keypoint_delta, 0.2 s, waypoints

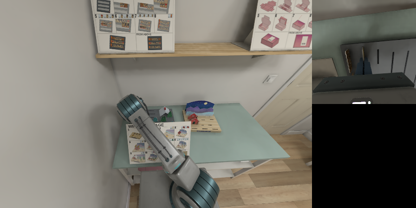R -191 769 554, -1 100 0, -3 0 100, 2. Base. Head -3 43. Camera 810, 0 68 73, 100 0 0

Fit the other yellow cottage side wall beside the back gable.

R500500501500499504500499495 B500500500
